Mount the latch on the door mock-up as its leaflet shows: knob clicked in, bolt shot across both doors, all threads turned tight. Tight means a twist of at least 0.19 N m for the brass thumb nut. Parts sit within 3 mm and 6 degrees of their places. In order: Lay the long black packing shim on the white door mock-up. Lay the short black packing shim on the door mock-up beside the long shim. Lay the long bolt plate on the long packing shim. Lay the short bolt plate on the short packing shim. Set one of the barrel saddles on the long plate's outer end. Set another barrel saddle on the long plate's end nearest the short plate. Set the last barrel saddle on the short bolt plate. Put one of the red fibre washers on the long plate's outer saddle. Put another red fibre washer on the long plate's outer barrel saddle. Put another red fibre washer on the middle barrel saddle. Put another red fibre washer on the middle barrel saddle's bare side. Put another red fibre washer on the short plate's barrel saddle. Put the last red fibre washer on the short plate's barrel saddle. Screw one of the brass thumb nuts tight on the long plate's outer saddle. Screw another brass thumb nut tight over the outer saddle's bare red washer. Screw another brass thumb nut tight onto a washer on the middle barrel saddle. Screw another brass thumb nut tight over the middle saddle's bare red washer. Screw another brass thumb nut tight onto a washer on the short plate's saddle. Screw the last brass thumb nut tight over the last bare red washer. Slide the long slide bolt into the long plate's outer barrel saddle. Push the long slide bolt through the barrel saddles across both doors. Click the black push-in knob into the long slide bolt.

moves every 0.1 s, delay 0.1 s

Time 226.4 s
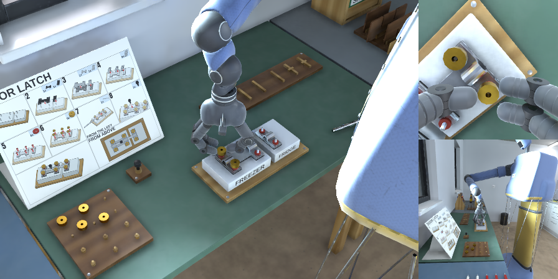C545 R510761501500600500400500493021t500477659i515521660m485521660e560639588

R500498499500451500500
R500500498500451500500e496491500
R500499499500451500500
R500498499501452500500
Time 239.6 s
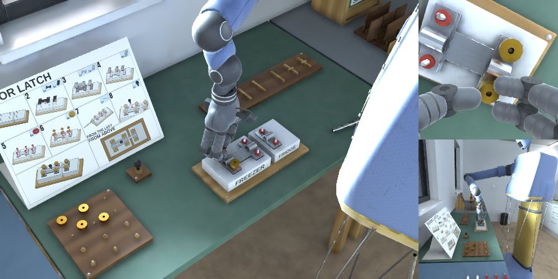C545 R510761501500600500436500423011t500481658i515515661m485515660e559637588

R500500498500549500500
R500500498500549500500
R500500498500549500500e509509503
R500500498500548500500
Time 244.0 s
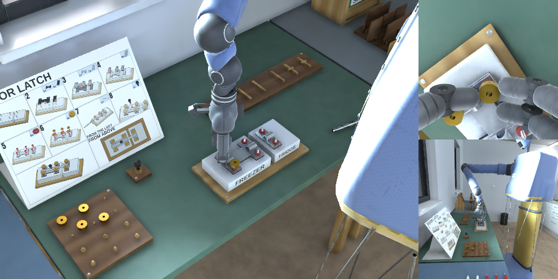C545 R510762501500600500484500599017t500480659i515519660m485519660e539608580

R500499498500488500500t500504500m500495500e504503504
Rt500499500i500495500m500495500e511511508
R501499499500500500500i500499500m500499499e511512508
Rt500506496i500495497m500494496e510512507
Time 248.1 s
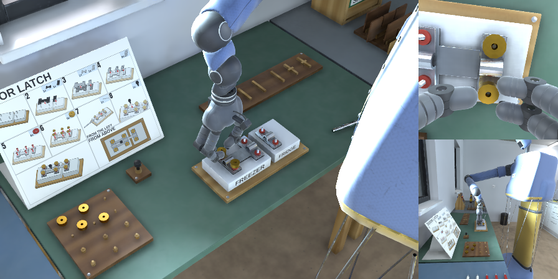C545 R510762501500600500426500433021t500477659i515520661m485521661e561641588

hold
Rt500501500
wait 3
Ri500500499
hold
hold
R498492498t500498500i500502500m500502500e492482501
R494485496500498500500e484471499
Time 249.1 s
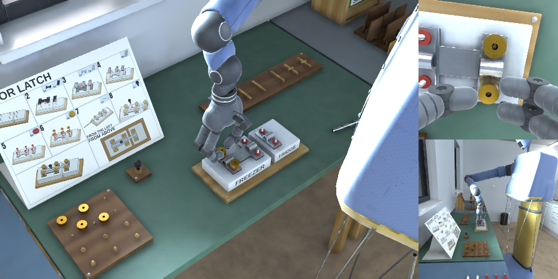C545 R510761500500600500426500433021t500477659i515521660m485521660e559638588

R481482490500491500500e476474493
R468486484500483500500i500501500e470484486
R456490479500473500500
R451493477500465500500
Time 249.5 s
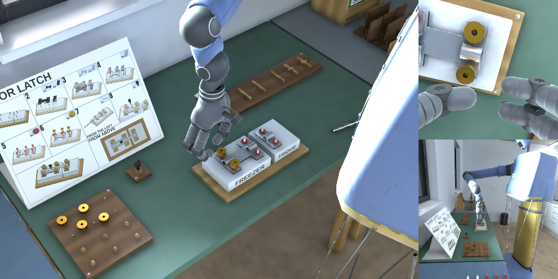C545 R497755495500600500444500417024t500476659i515523660m485523660e546630582

R450496477501460500500
R450497477501458500500e459489470
R450498476500457501500e461487469
R450498476500458501500
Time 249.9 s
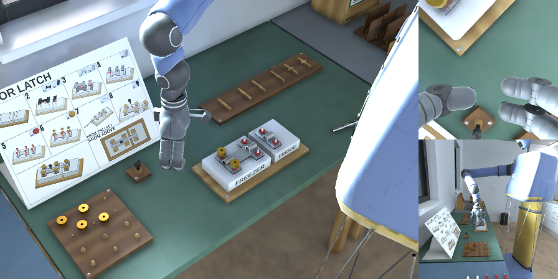C545 R476755486501600500500500400024t500476659i515523660m485523660e528625569

R450498477500459501500
R451499477500459501500e470499467
R452499478500459501500e471497466
R451500477500458501500e469491462
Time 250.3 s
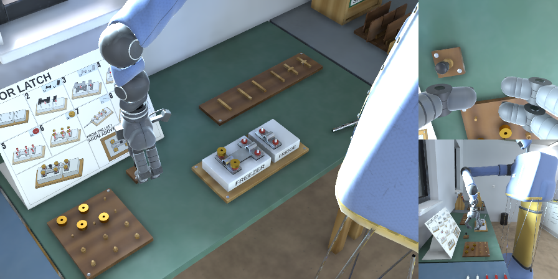C545 R455755477501600500557499418024t500476659i515523660m485523660e514623554

R450502477500457501500
R451505476500457501500
R454511478500457501500
R459515481500458502500
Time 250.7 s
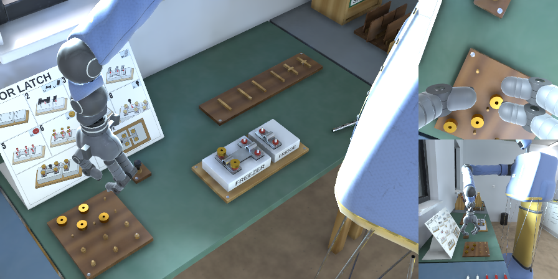C545 R434758467501600500594499467024t500476659i515523660m485523660e500619534

R469519485500461502500e480499459
R480521490500466502500
R490519495500474501500
R497516498500484501500
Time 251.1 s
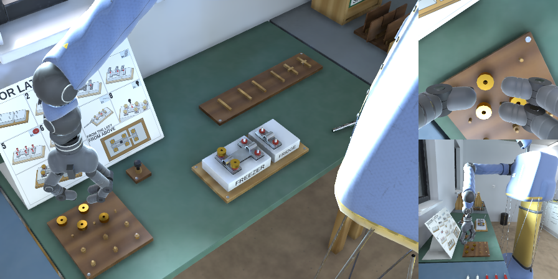C545 R424766463501600500599499516024t500476659i515523660m485523660e493619520

R500508499500493501500
R501502500500498501500
hold
hold
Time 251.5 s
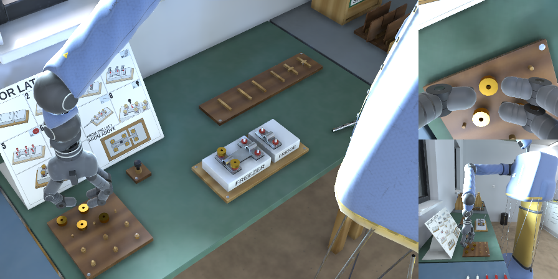C545 R423768463500600500597500523024t500476659i515523660m485523660e493620519

R501499499
hold
hold
R501499500
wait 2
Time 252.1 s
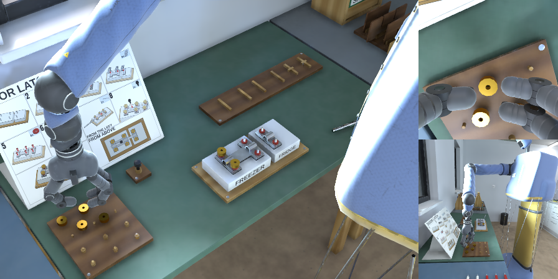C545 R423769463500600500597500523024t500476659i515523660m485523660e493620519

hold
R501501499501503500500
R501504499501507500500
R500507498500507500500
R500508498500504500500
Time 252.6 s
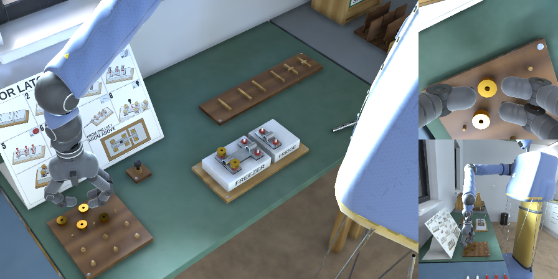C545 R423770463500600500599500517024t500476659i515523660m485523660e494622519

R501507498500502500500
R501505499
R500503500
R500502499
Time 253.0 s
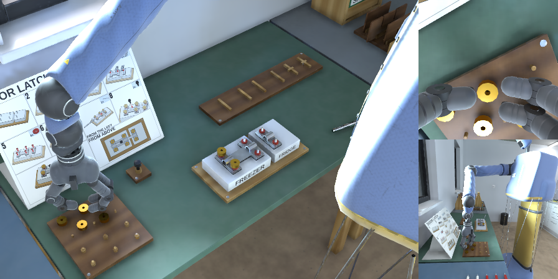C545 R424773463500600500599500514024t500476659i515523660m485523660e494625518

hold
R501499499
Rt500505500i500496500m500495500
Ri500495500
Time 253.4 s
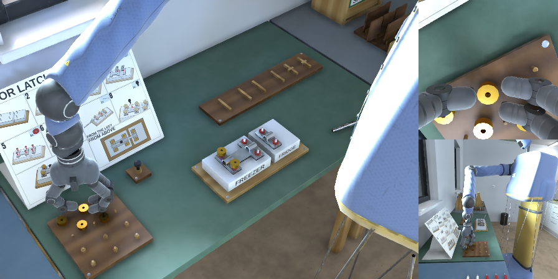C545 R423774463500600500599500514023t500476659i515522660m485522660e494625518

Rt500505500i500495500m500495500
Rt500504500i500495500m500495500
Rt500498500i500495500m500495500
Ri500495500m500495500
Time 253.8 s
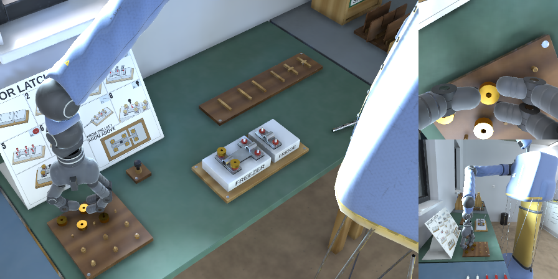C545 R423773463500600500599500514013t500480659i515516660m485516660e494625518

Ri500495500m500500499
Ri500495500m500501500
Ri500495500
Rt500503499i500500499m500498500
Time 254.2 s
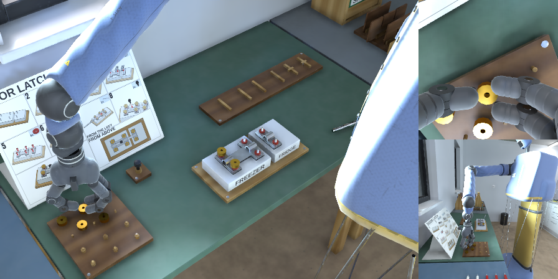C545 R424774463500600500599500514013t500478659i515511660m485515660e494625518

Rt500505498i500499498m500496498
Rt500507497i500498498m500495498
Rt500505498i500498499
hold
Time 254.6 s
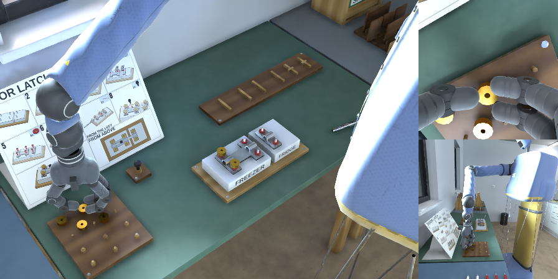C545 R423773463500600500599500514012t500479659i515511660m485515661e494625518

hold
R501491499
R502481499
R506469501500497500500
R514462504500493500500
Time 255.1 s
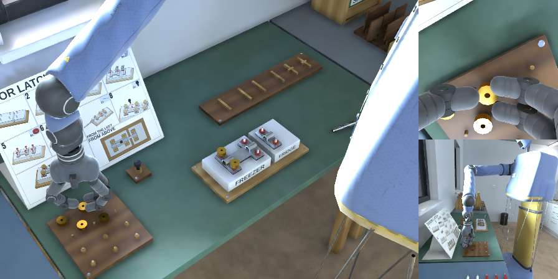C545 R424769463500600500599500514012t500479659i515511660m485515661e494620521

R528462509500487500500
R542469514500482500500t500505497
R550479517500478499500t500506497m500494497e515468532
R552487519500475499500
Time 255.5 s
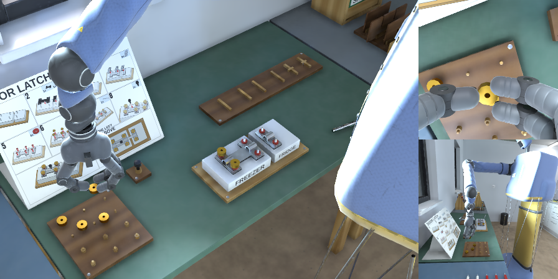C545 R437755468499600500594501535012t500479659i515511660m485515661e500605534

R554493518500474499500
R554497518500474499500e524498538
R555499518500474499500e525504537
R555499519500474499500e527507537
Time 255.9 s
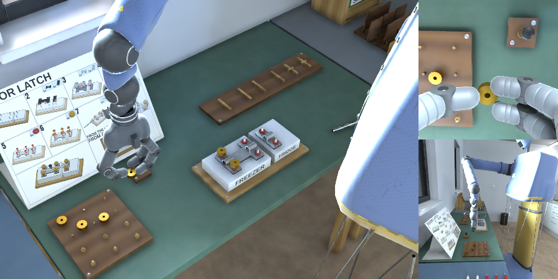C545 R460752476499600500574501567012t500479659i515511660m485515661e509600549

R554499518500474499500e528506536
R554500518500475499500e530506536
R554499518501475499500
R554499518501474499500e534510535
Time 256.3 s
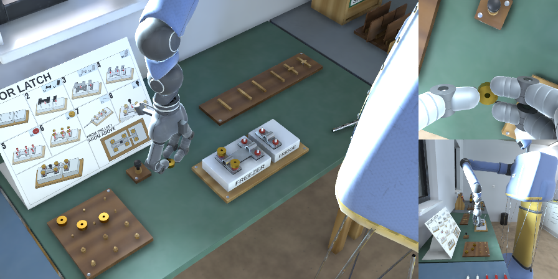C545 R482752484499600500545501590012t500479659i515511660m485515661e521600564

R554500518500474499500e536513536
R554500519500475499500e542518538
R553499519501475500500
R554501518501475500500e544517533
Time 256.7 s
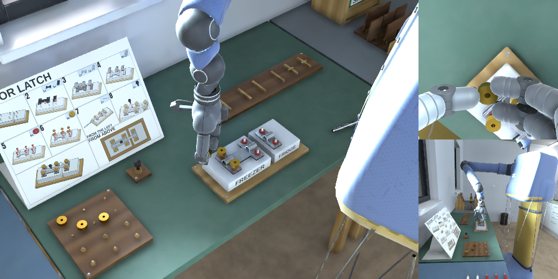C545 R505752493499600500508500600012t500479659i515511660m485515661e537606578

R551502517500475499500e548519533
R548504516500475499500e546518528
R540506513500476499500e544522524
R530507510501479500500e538523519
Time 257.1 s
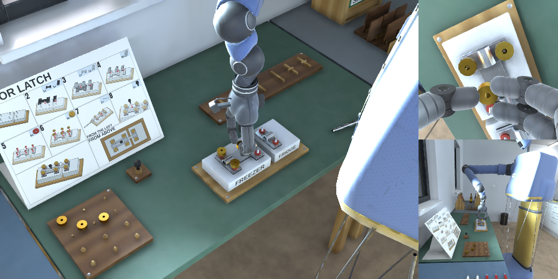C545 R526754500500600500471500596012t500479659i515511660m485515661e556614590

R519509506501485500500
R510509502500491500500
R504506500500496499500i500499500
Rt500505497
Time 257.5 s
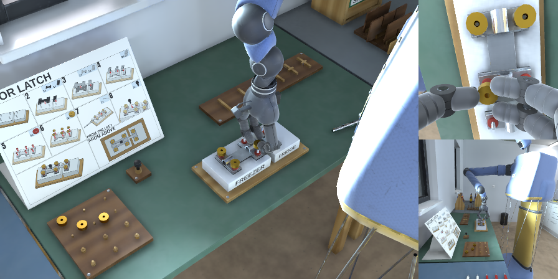C545 R534758503500600500453500588012t500479659i515511660m485515661e562619593

hold
hold
hold
R500498498
R499498498
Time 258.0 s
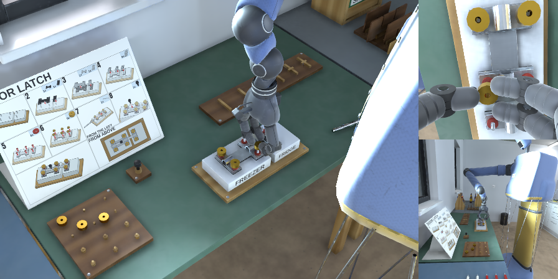C545 R534758503500600500453500588012t500479659i515511660m485515661e562619593

hold
hold
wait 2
R501500498
R501501498
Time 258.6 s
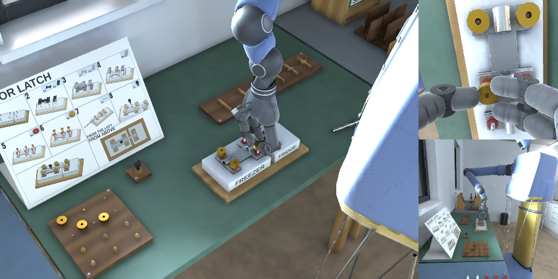C545 R533758503500600500453500588012t500479659i515511660m485515661e561619593

R500502498
R500502499
R500502499
R501503499
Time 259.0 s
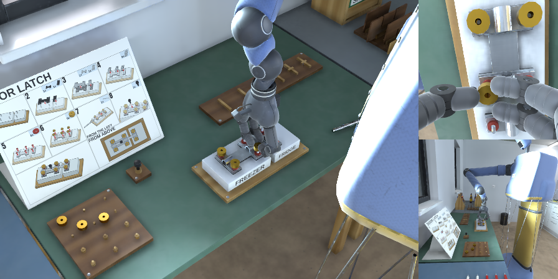C545 R533759503500600500453500588012t500479659i515511660m485515661e561620593

R501503498
R501502498
hold
Rm500493496
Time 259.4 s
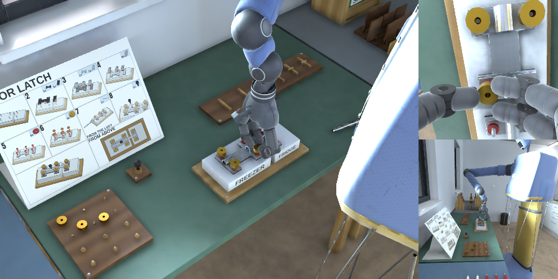C545 R534761503500600500453500588012t500479659i515512660m485515661e561621592

Rt500505497
Rt500506497i500498499
R501500499500504500500
R501500499500512500500
R502500498500524500500
R502500498501538500500e506506503
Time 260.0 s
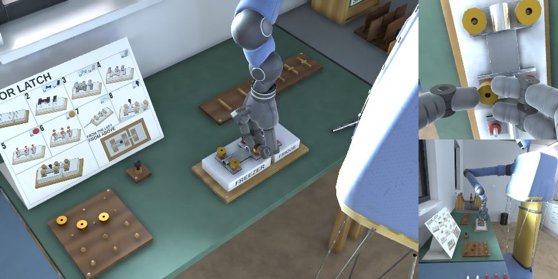C545 R534761503500600500464500593012t500480659i515512660m485515660e562622593

R502500498501547500500
R502500498500550500500
R502500498500551500500e510507504
R502500498500550500500
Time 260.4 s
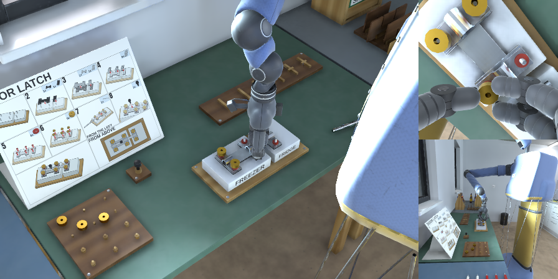C545 R534761503500600500529500596012t500480659i515512660m485516660e565625593

R501500498500550500500
R501500498500551500500e509508503
R501500498500551500500
R501500497500550500500
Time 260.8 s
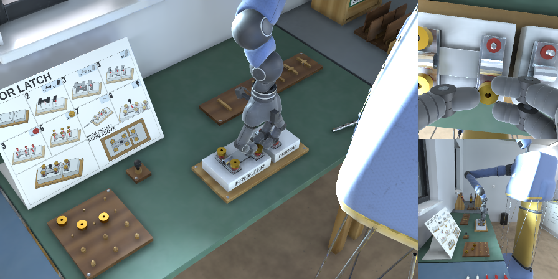C545 R534761503500600500586500552012t500480659i515512660m485516660e567628594

R501500497500550500500e508507502
R501500497500551500500
R500500497500551500500
R500500497500550500500e507507502
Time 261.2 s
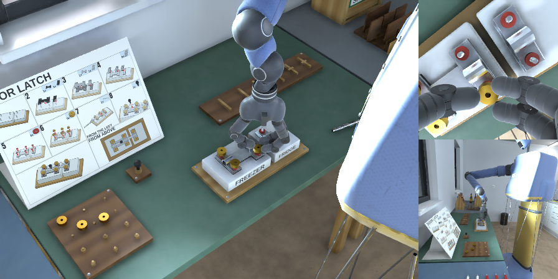C545 R534761503500600500598500481012t500480659i515512660m485516660e569631594

R500500498500550500500
R500500498500551500500
R500500498500551500500e508506502
R500500498500551500500
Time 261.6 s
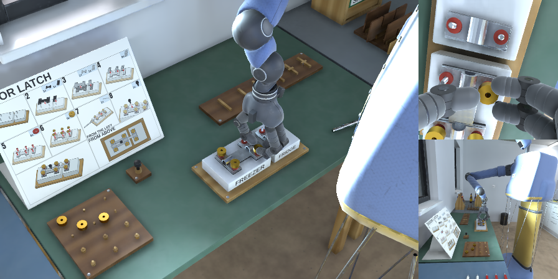C545 R534761503500600500561500421012t500480659i515512660m485515660e571634595

R499500498500550500500
R499500498500550500500e508506503
R499500499500551500500
R499500499500550500500
